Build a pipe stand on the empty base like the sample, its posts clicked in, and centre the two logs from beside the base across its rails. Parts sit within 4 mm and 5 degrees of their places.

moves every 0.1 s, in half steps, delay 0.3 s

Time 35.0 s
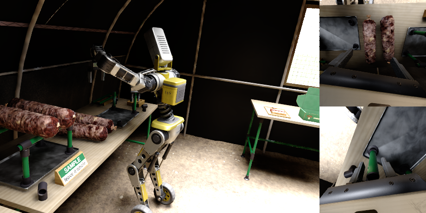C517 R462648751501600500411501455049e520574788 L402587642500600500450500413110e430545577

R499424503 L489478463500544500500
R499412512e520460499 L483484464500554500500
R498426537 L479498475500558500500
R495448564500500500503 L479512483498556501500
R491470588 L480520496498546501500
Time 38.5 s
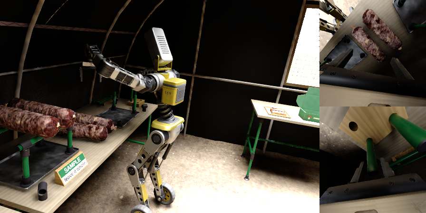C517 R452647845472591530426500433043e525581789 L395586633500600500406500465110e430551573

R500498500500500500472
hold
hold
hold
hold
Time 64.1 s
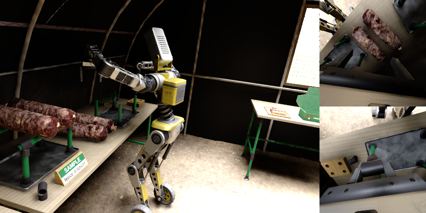C517 R461623751500600500473500404048e524564787 L395586633500600500406500465110e430551573

R500524500
R500524500
R500524500
R500524500
R500526500
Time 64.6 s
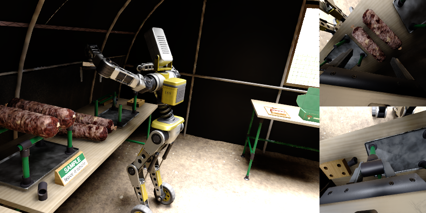C517 R462628751500600500473500404048e524566788 L395586633500600500406500465110e430551573

R500520500
R500512500
R500506500
hold
hold
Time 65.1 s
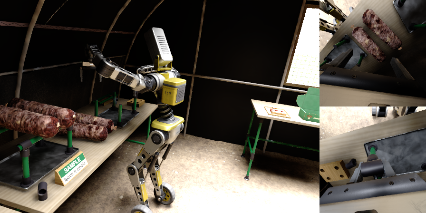C517 R462634751500600500473500404048e523569788 L395586633500600500406500465110e430551573

R500502500500500500524
hold
hold
hold
R500486500
R500462500
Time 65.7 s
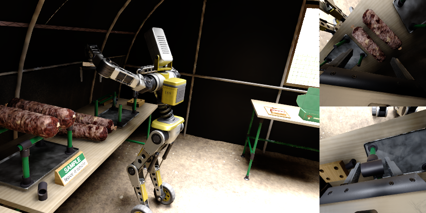C517 R462635751500600500473500404072e523570788 L395586633500600500406500465110e430551573

R500438504500504500500
R501422515500510500500e513464496
R502428537500524500496e523470498
R502452565500544500500
R500484580499558498500
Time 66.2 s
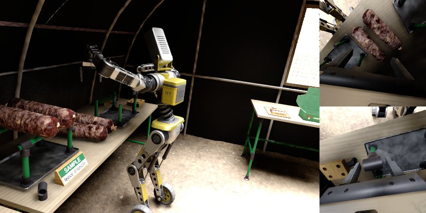C517 R462628751500600500472500404072e524567788 L395586633500600500406500465110e430551573

R498516574499562498500
R495544564500562500500
R493562559503564501500
R491576555502562499500
R490590553500562500500e490524502
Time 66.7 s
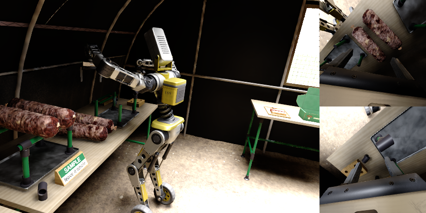C517 R462618767500600500435500424068e531565788 L395586633500600500406500465110e430551573

R488596550501562502500
R488596550501560502500
R491588542500548500500
R495570527500532500500
R496546511501516502500
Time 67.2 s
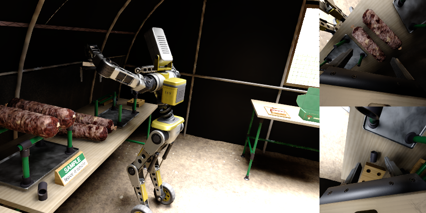C517 R459640783500600500403500475068e529572789 L395586633500600500406500465110e430551573

R497526504
R501514502
R500506500
R500500500500500500500
hold
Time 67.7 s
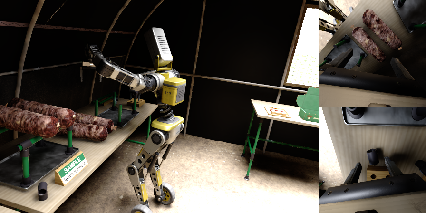C517 R458657789500600500400500502068e526578789 L395586633500600500406500465110e430551573

hold
R499518498500500500495
R499538498500500500490
R500552500
R500556500500502500496
R500550500e485516496
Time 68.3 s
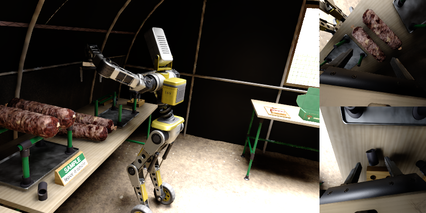C517 R457659789500600500400500502064e525579789 L395586633500600500406500465110e430551573

R500538500e485510496
R500522500
hold
hold
R499498498500500500472
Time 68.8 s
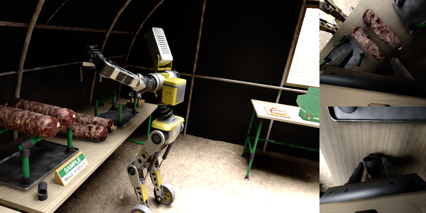C517 R457672789500600500400500503054e521584788 L395586633500600500406500465110e430551573

hold
R500500500
hold
hold
hold
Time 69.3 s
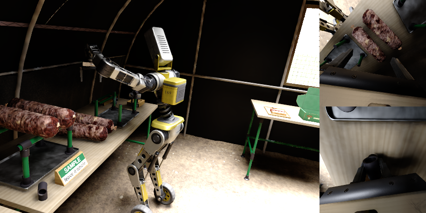C517 R457673789500600500400500503035e521585788 L395586633500600500406500465110e430551573

R497478499
R495456498500502500500
R480436492500512500500
R463428482500522500500
R451424472500528500500
R449428462500532500500
R453430453500532500500
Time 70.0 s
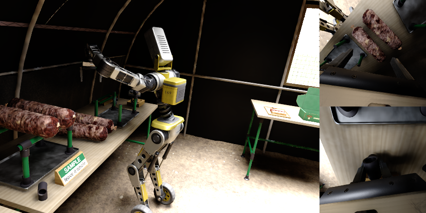C517 R456665788500600500400500507035e522581788 L395586633500600500406500465110e430551573

R458432445500530500500
R464434438500522500500e466466485
R470438432500514500500e465466483
R475444430500510500500e470470483
R481450432500510500500e472470482
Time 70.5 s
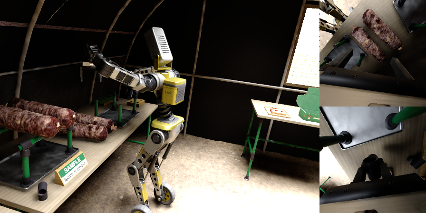C517 R443645777500600500406500535035e513574786 L395586633500600500406500465110e430551573

R488460442498508501500
R491472458498504501500
R496486478500502500500
R499496494
hold
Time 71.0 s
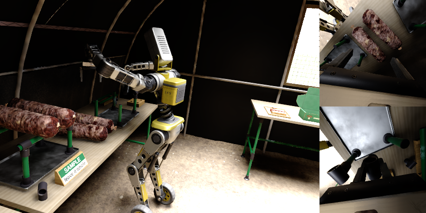C517 R437630759500600500411500545035e505565781 L395586633500600500406500465110e430551573

hold
hold
B500500501
B500500509
B500500524
R499500498 L498500496 B500500541
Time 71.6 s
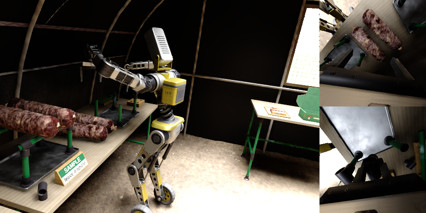C517 R436628756500600500411500546035e504564780 L395586633500600500406500465110e430551573

R498500496 B500500554
L501500497 B500500562
R499498498 B500500566
B500500565
B500500559
